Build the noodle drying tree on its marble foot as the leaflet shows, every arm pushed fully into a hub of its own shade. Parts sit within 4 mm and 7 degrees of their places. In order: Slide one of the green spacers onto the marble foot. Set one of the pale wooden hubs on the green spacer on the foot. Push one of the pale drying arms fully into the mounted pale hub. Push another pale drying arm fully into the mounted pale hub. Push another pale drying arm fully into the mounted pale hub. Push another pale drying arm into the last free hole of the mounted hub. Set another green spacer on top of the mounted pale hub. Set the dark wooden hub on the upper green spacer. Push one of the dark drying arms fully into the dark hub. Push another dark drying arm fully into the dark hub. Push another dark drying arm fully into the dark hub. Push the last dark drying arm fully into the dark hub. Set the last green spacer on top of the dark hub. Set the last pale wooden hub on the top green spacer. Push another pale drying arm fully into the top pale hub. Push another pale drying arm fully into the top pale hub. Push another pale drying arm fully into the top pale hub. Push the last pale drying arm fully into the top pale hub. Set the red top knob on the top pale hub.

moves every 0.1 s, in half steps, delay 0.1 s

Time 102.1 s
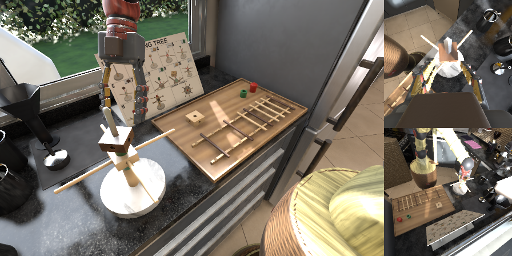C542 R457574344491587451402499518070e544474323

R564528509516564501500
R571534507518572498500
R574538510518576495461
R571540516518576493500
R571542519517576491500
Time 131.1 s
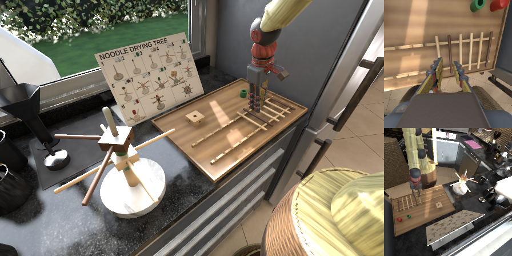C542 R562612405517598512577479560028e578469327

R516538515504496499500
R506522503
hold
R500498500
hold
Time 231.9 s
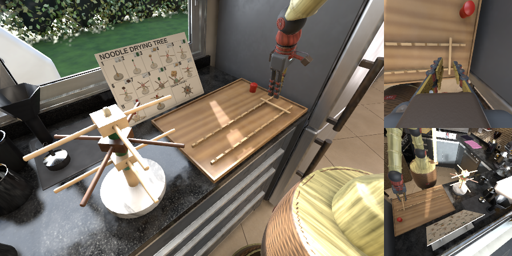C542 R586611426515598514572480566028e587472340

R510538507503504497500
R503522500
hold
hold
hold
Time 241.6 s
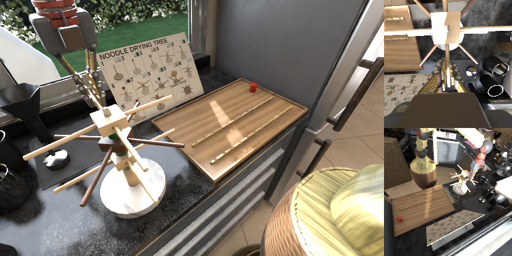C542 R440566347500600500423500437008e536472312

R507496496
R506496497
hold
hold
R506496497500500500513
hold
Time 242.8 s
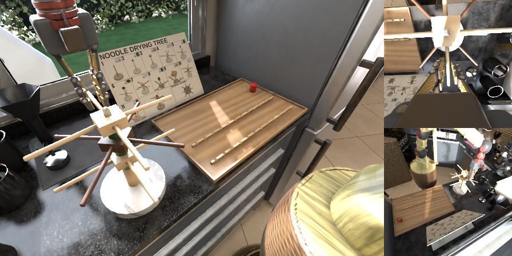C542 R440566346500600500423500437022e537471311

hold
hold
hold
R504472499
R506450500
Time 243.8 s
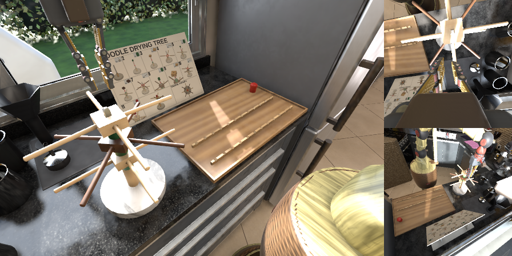C542 R447556351501600498414499449022e541469312

R593530576491560497500
R599532579490562499500
R600532580489562497500
R598532580490562499500
R598534580490564499500
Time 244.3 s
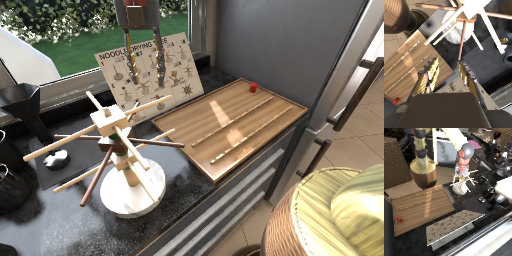C542 R471565372499599488400499501058e552466320

R599532579492564500500
R599530579492562503500
R596532579493562504500
R596532579493562504500
R598532580493562504500
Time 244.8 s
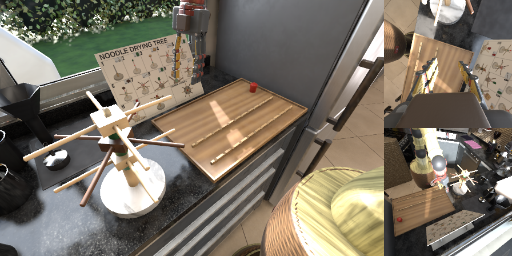C542 R495575394487598482417499556060e563466328

R598534580493562507500
R596532582494562509500
R598532580496562507500
R598532580497562509500
R595532580497562509500
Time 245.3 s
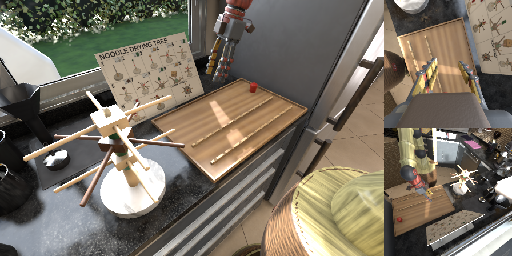C542 R520584416471595487461500592060e574468337

R596532582500564508500
R595534583502564507500
R595534580503562508500
R593532582504562510500
R593532582504564510500
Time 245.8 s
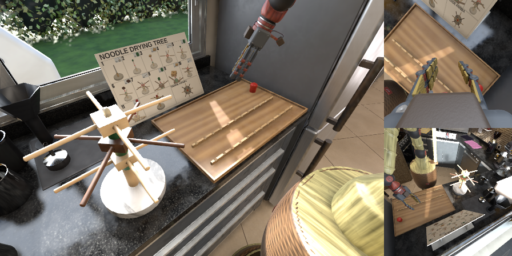C542 R545594438460592507518501598060e585472346

R593532582506564508500
R591532579507562507500
R586534575509558506500
R572538561507548504500
R553540546506536503500
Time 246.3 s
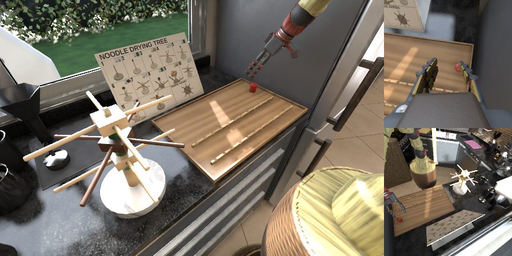C542 R570604460464588532567501574060e594478354

R529540528504522501500
R512536511504512499500
R501520501
hold
hold
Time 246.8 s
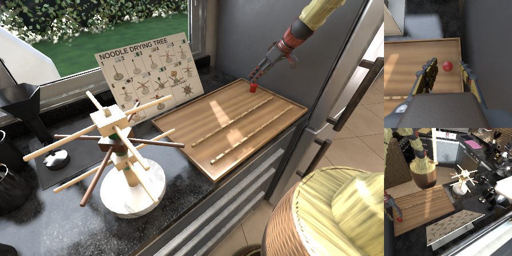C542 R576613465468587539578500563060e596483359

hold
hold
hold
R497496497
R493498496
hold
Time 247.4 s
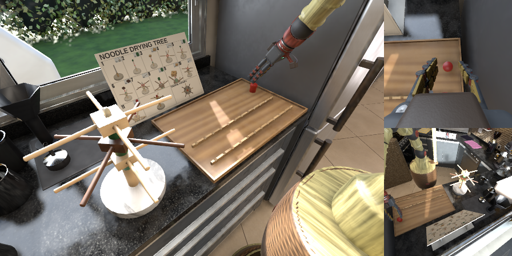C542 R576612465469587539577500563060e596483359

hold
hold
R500514497
R497532497
R497544497e498528531
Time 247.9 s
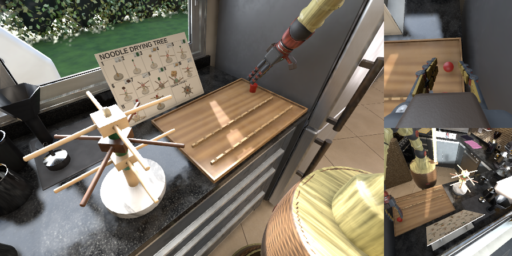C542 R575615465469587539577500563060e595484359

R499540499e498526528
R499534496e498524523
R500524494e499522518
R500508497e499512513
hold
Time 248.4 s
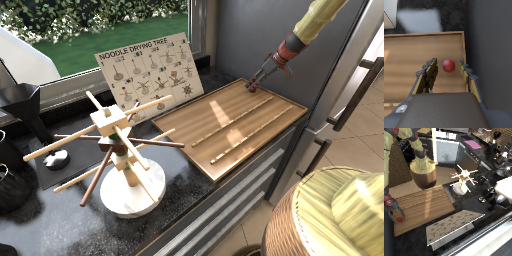C542 R575625465469587539577500563060e595489364

hold
R499498496500500500466
hold
R500496497
hold
hold
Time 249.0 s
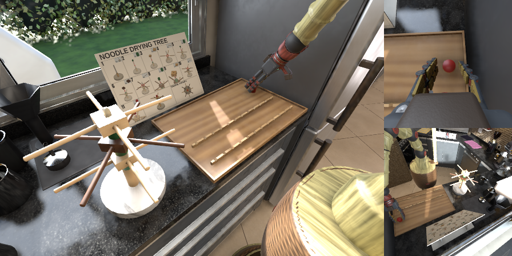C542 R574625465469587539577500563060e595490365

hold
hold
hold
hold
hold
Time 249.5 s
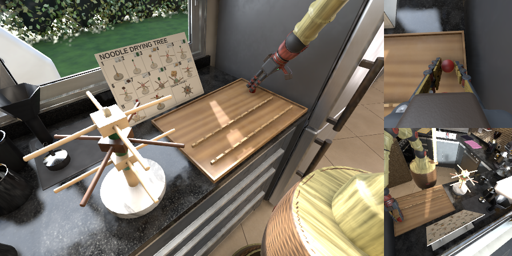C542 R575625465469587539577500563035e595490365

hold
hold
R500474497
R499446496
R496416490500498500500
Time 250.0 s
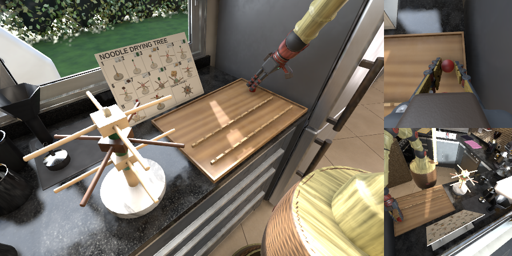C542 R575622465469587539578500563035e595489364

R484404479500494500500
R465412458500488500500
R442428436499480501500
R422442417499472501500
R412446404500468500500
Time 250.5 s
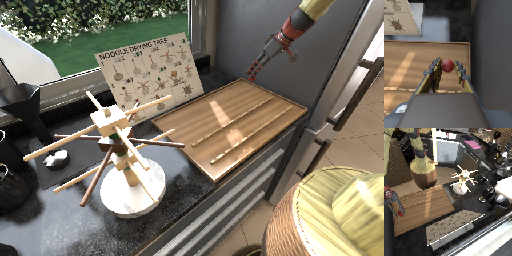C542 R566601455464586536570500571035e593476351

R409450398500466500500
R409450398499464501500
R409450398497464500500
R408450400497466500500
R408448400499466501500
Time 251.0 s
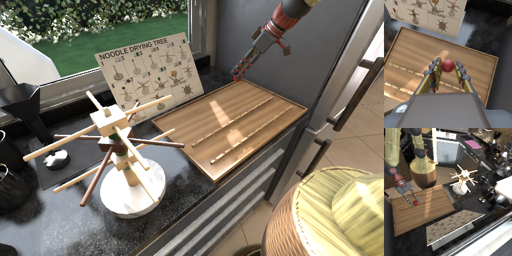C542 R543589430456587524546499589035e587467332

R409448398499464501500
R409448398499464501500
R409450398499464501500
R411450400499466501500
R411450400499466501500
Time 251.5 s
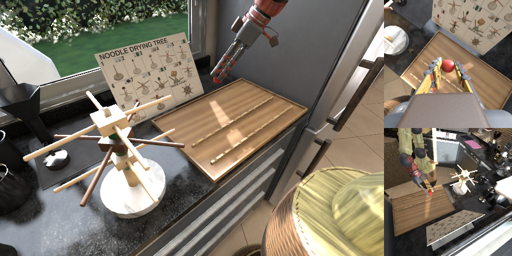C542 R519576403452587510517499598035e585461315

R411448400497464503500
R411448400497464503500
R411448400499466501500
R411448400499466501500
R411448400499464501500
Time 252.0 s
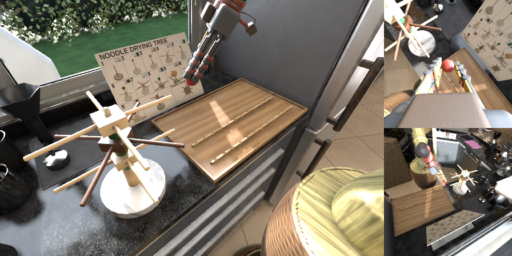C542 R496564377451587495488499599035e584458305

R412450401497464503500
R412448401497466503500
R413448400499466501500
R413448400499466501500
R415450401499466501500
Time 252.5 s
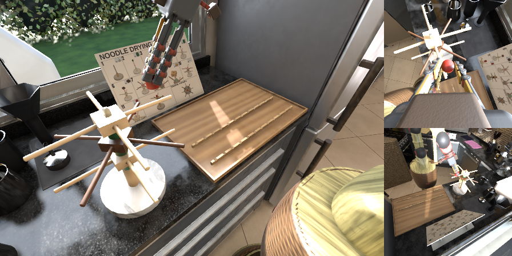C542 R473551351456587480458499591035e581457302

R425460414497470503500
R436470428497474503500
R457486447497482503500
R471500464499488501500
R484514476499492501500
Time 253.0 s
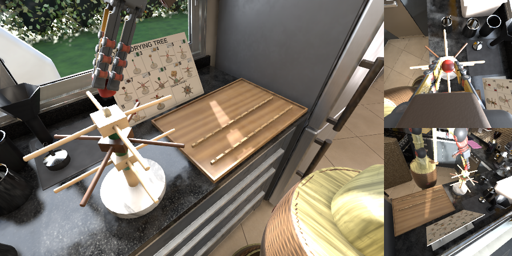C542 R456545333461587471439500579035e572457303

R493520487
R500514494499498501500
hold
R503496500
hold
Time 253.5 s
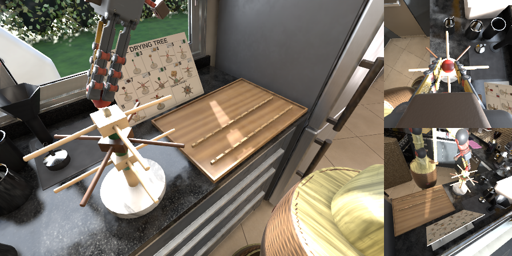C542 R454548330461587469437500578035e570458304

hold
hold
R506496500
R507496501
R507496501
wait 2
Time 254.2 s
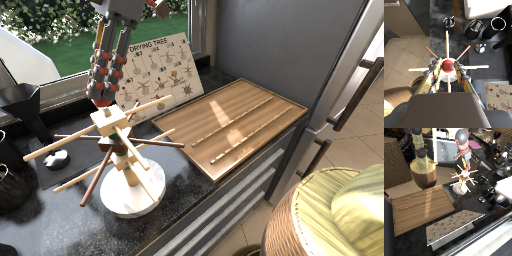C542 R454548331461587469437500578035e570458304

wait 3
R504498499
R504502499501500499500
R503506500
R503508500501500499500
R503508500
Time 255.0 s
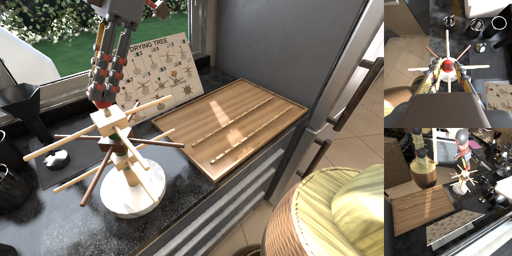C542 R454549331462587469437500578035e569459304

R504508499
R504508499
R504508499
R503506500
R503508500
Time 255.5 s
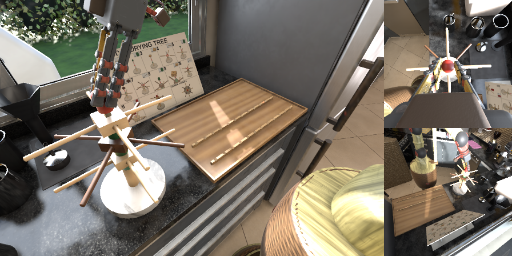C542 R454552331462587469437500578035e568459304

R503508500
R504508499
R504506499
R504506499
R504504499
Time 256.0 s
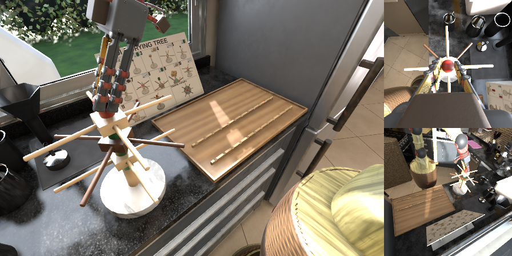C542 R454555331462588470437500578035e568459305

hold
R504500501
hold
R503500500
hold
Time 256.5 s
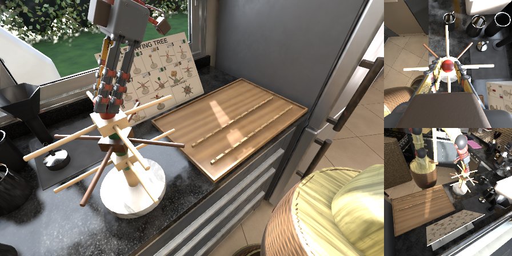C542 R454556331462587469437500578035e567460305

R503496500
hold
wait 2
R504496499500500500515
hold
hold
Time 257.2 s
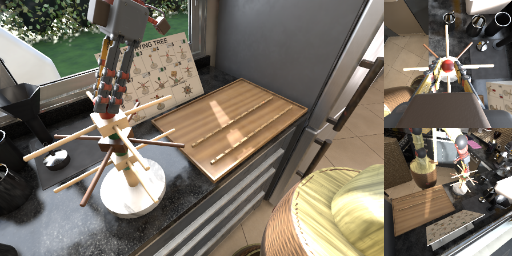C542 R454556331463588469437500578035e567460305

hold
hold
hold
hold
hold
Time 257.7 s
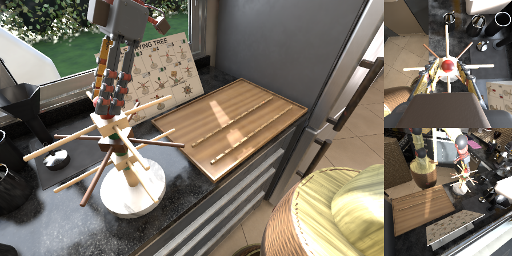C542 R454556331463588469437500578050e567460305

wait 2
R519480510500500500530
R534460522
R559438543
R580432558
R590438568
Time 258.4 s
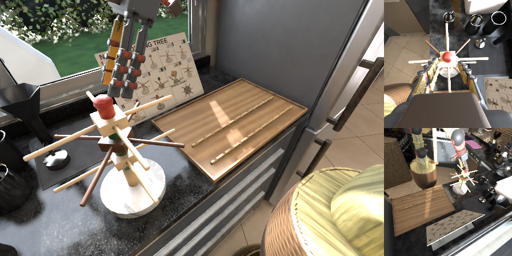C542 R462547337462587469437500578059e572458304

R587450568
R567466554
R544478535
R523490514
R510494504
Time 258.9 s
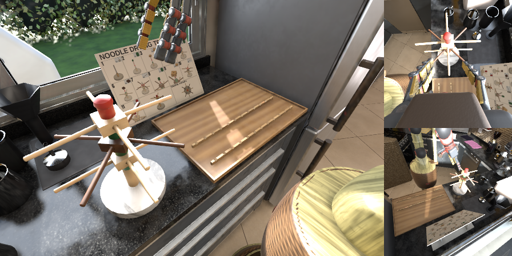C542 R479538351462587469437500578080e581456303

hold
hold
hold
hold
hold
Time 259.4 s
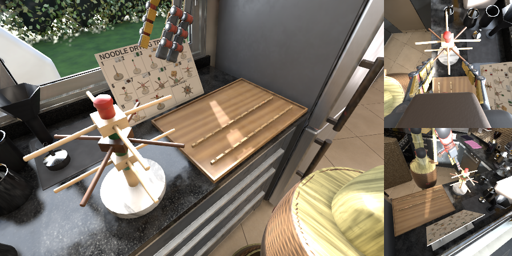C542 R480537351463588469437500577080e581456302

hold
hold
hold
hold
hold
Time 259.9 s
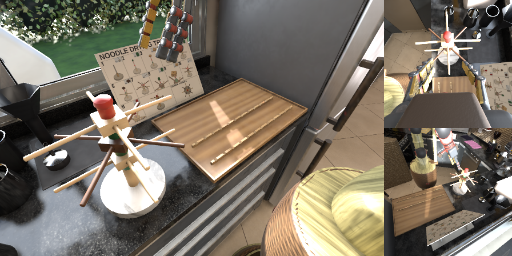C542 R480537351463588469437500577080e581456302

done
